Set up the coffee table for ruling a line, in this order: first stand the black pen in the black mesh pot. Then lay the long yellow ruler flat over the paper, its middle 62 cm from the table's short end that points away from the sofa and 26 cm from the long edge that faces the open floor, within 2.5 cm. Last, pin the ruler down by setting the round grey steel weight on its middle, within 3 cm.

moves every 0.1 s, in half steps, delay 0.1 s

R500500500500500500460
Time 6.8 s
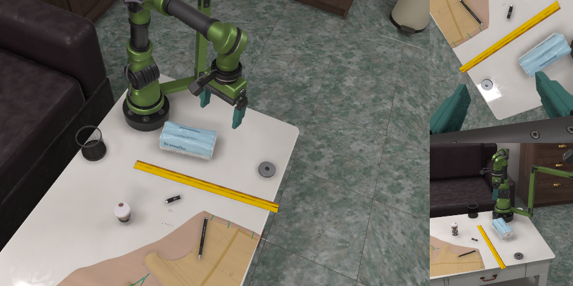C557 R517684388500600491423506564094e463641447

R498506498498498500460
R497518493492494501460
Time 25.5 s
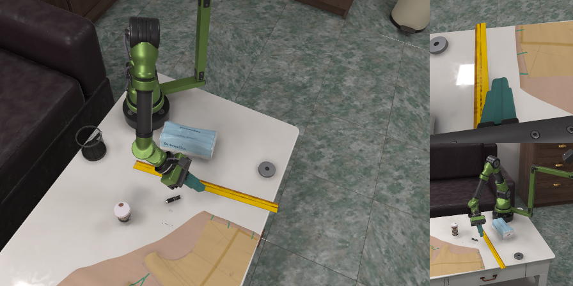C557 R510753368573564478473499404000e468649420

R518526538502502500535
R516530533
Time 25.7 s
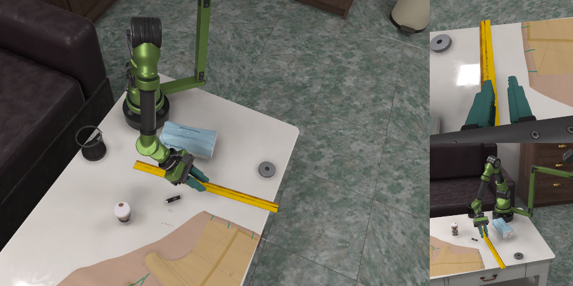C557 R512756372573564478472498404029e469649420

R514536527
R509542518
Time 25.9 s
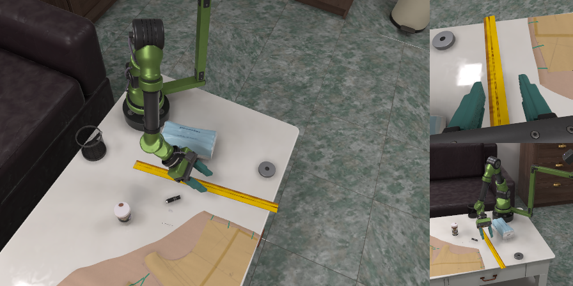C557 R514759376573565478472499404050e471650419

R504544511
R501538504
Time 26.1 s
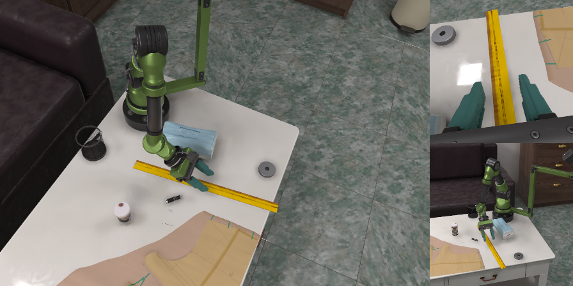C557 R515764378573565478472499404050e473652415

R500530500
R500520500
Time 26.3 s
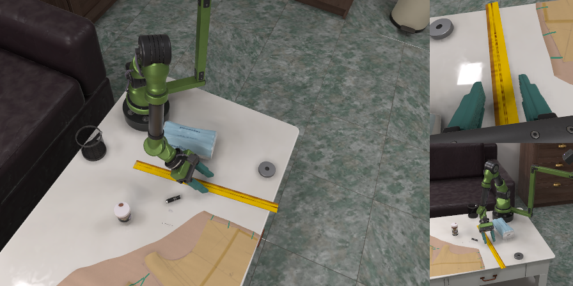C557 R515768379573565478472499404050e475655411

R500510500500502498500
R500504500
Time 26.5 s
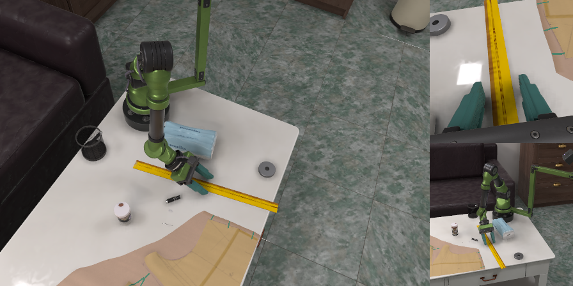C557 R515770379573565478472499404050e476657409

hold
R500504500500500502500
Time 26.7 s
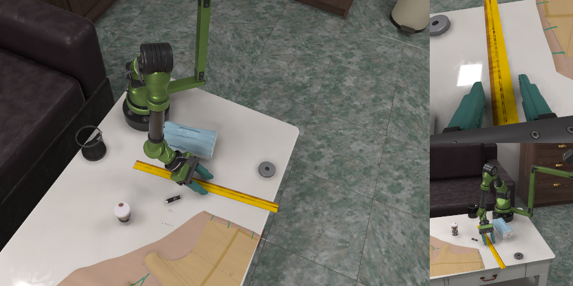C557 R515770379574564478471500404050e476658408

hold
R500504500500500502496
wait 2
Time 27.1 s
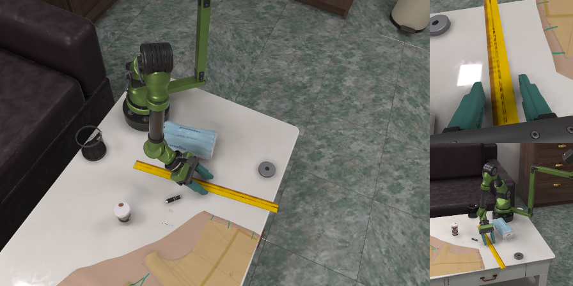C557 R515770379573564478471500404050e476658408

R500504498500502500496
hold
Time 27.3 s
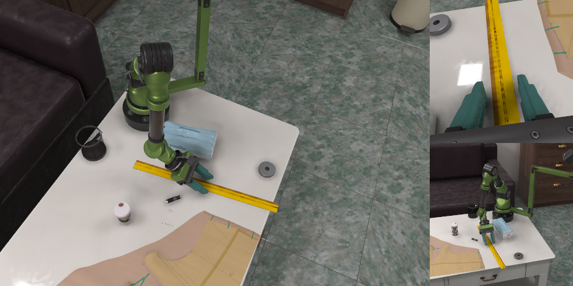C557 R515770379574564478472500404046e476658408

R500504498500500502496
hold
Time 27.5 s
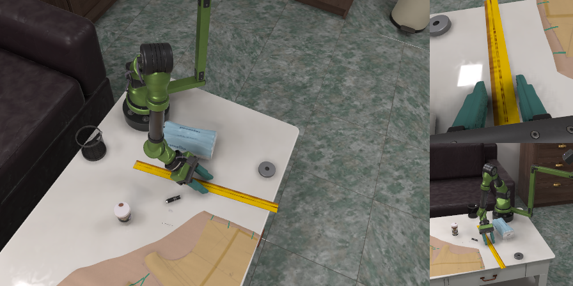C557 R515770379574564478471500404043e476658408

R500504498500500502496
hold
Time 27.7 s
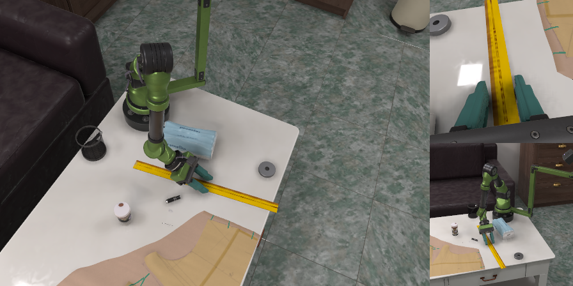C557 R515770379574564478472500404039e476658408

R501504496500502500496
hold
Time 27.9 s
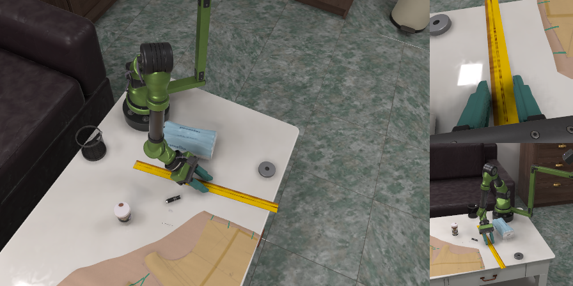C557 R515770379574564478472500404035e476658408

R500504498500500502496
hold
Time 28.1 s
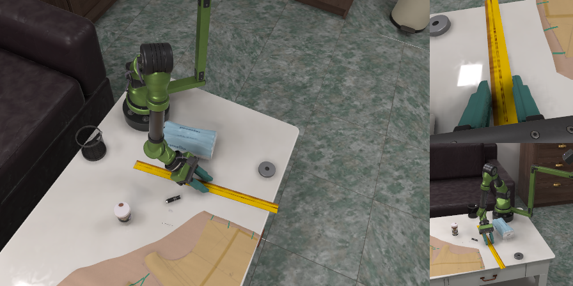C557 R515770379574564478471500404033e476658408

hold
hold
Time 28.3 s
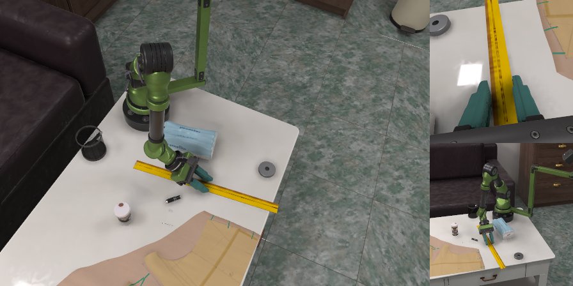C557 R515770379574564478472500404033e476658408

hold
R500486500
R498466498
R493442482500498498500
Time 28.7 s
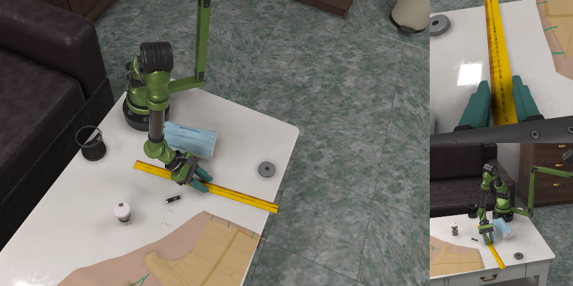C557 R515769379573564478471500404033e476657410

R484428463
R474434441498498500500
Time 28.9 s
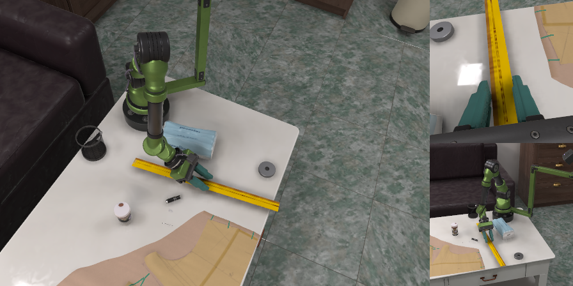C557 R515763377574564478472500404033e473653415

R464446427496498501500
R455452423495496503500
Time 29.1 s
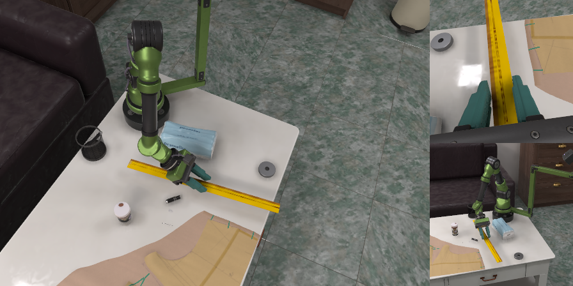C557 R512756371574564478472499404033e469650419

R451456422495492505500
R449464422495484505500
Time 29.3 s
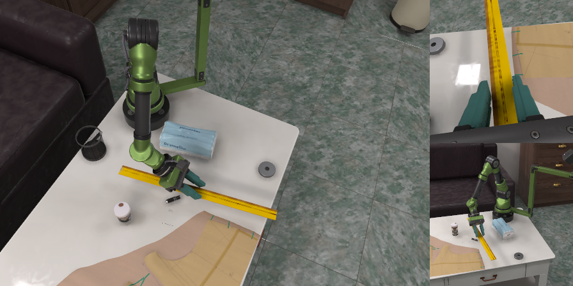C557 R507750362573565478474497403033e467649419

R447472423495480505500
R449484424497474504500
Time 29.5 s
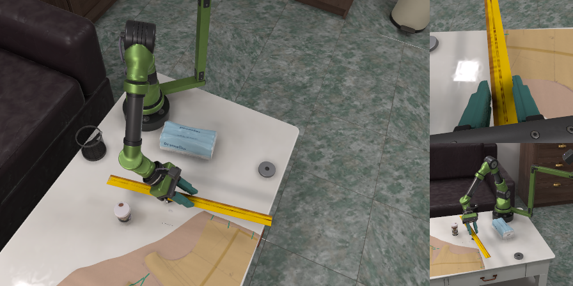C557 R501746353573566482480495402033e466651416

R449500424500468500500
R454524429505468497500
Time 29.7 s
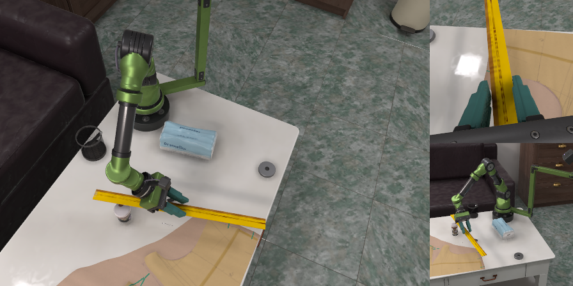C557 R495744345573567489490494401033e464655409

R461544436507470495500
R470560450505476495500
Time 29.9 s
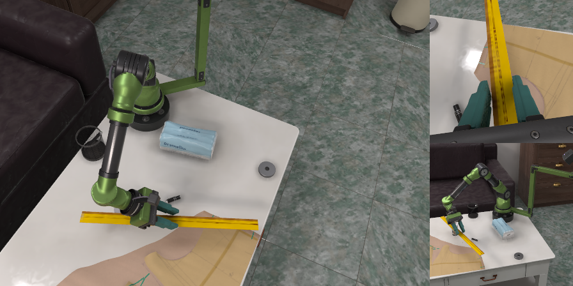C557 R490747337575567500503496400033e461663399

R480566464503484496500
R490552478502492498500
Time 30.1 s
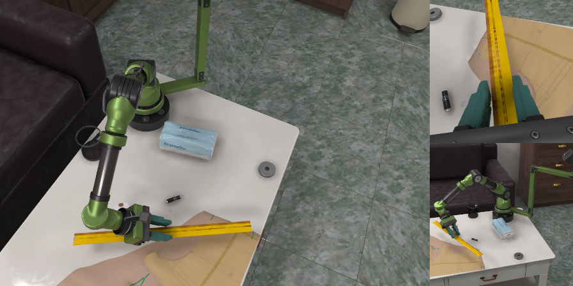C557 R486753332575565509513499401033e458673390

R496534489
R499516496
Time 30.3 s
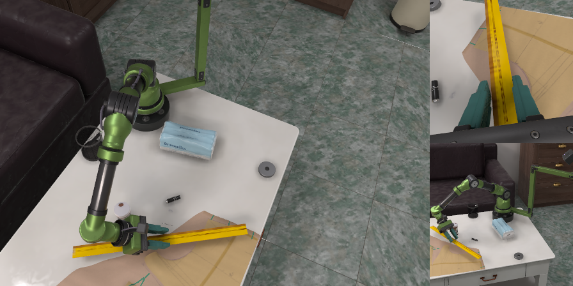C557 R485760329575564513517500401033e456680385

hold
hold
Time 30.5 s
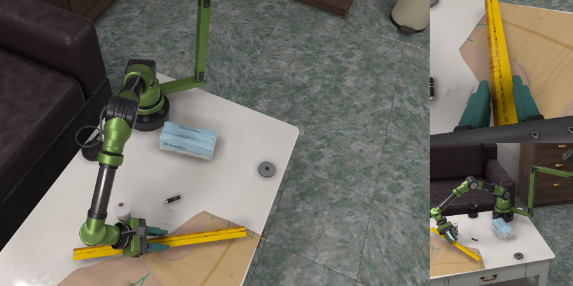C557 R484762329575564513517500401033e456682384

hold
R502512500
R500524500
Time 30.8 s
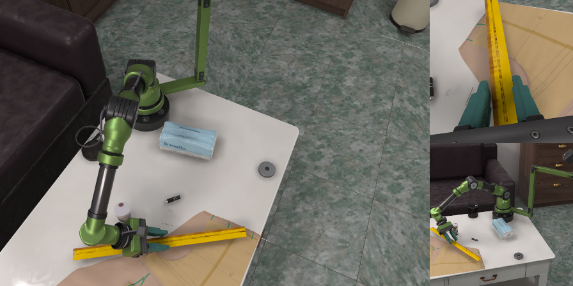C557 R484762329575565513517500401033e456682384

R500532500
R500532498
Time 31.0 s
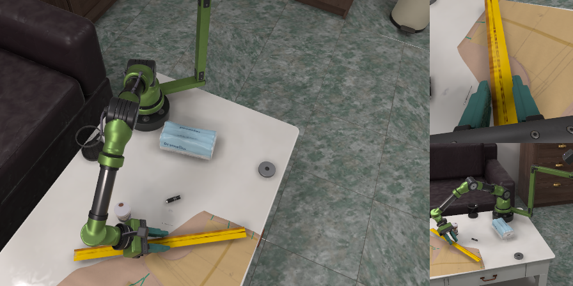C557 R484764329575565513517500401033e456683384

R500524500
R500512500500500500513
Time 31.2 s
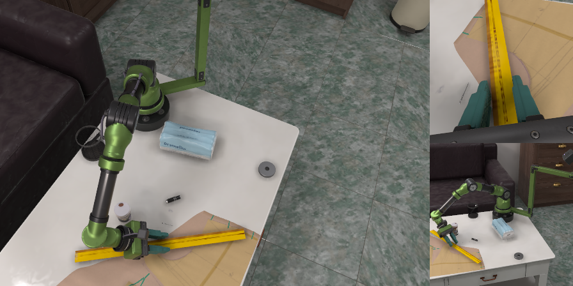C557 R485768328575565513517500401033e456685382

R500506500
hold
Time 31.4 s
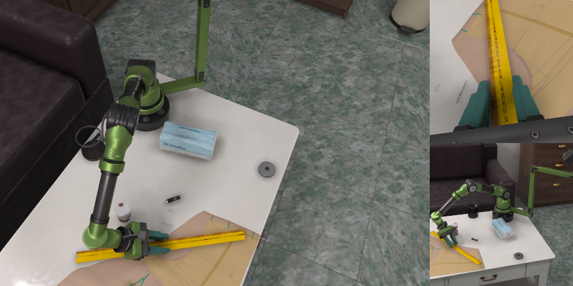C557 R484770329575564513517500401033e456686382

hold
hold
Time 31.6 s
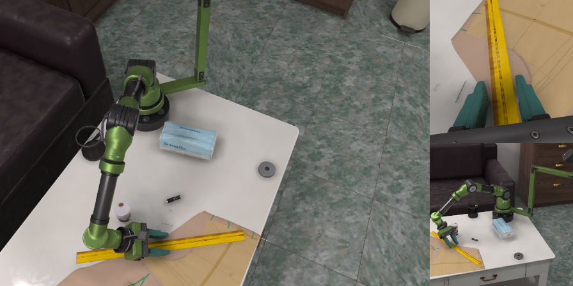C557 R485770328575564513517500401046e456687382

hold
R500482500500500500538
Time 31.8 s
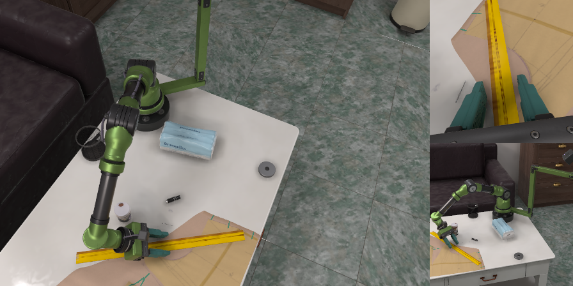C557 R485770328575565513517500401046e456687382

R504464503500502500500
R527458521500514498500
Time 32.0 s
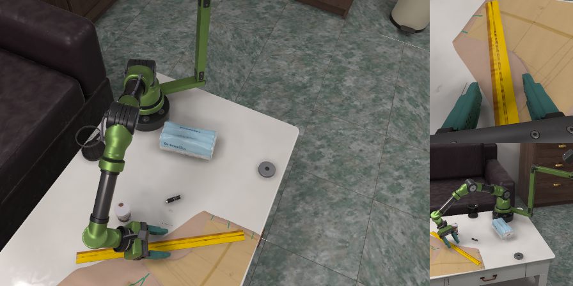C557 R485767328575564513516500401067e456686382

R554462538499526496500
R572472551499530496500
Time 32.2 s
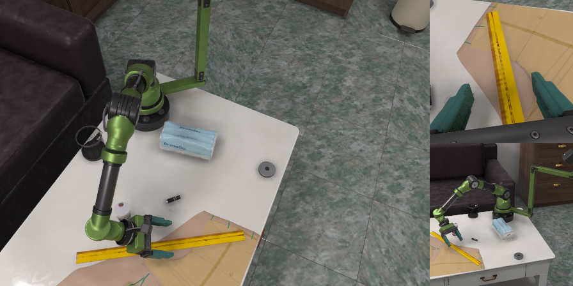C557 R489763332577564507509500400084e458680385

R581484559501530496500
R582490565501526496500
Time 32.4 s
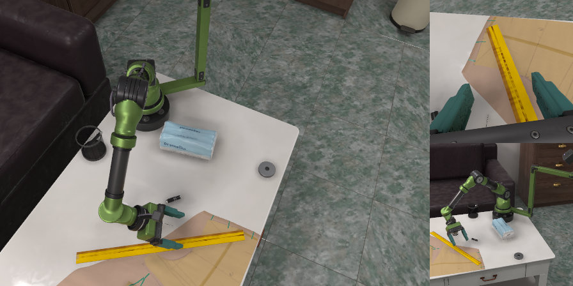C557 R497760337578562497497499400084e462671391

R580492567500524498500
R580492567500522498500
